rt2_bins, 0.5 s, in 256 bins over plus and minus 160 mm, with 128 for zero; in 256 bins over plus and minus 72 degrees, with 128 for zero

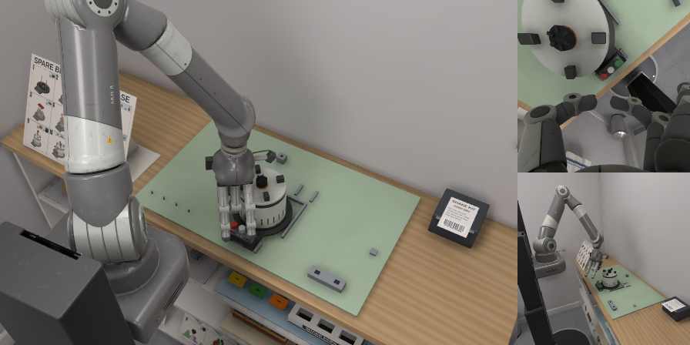R 412 -45 167, -4 7 -100, -82 -58 -1, 20, tips 0 -23 157, 30 122 159, 0 20 160, -30 122 160. Base. Camera -338 -505 1197, 61 31 -73, 43 -90 -2

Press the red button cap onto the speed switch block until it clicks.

0 127 128 155 128 128 128 221 128 128 128 128 129 127 128 128 128 128 130 126 128 128 128
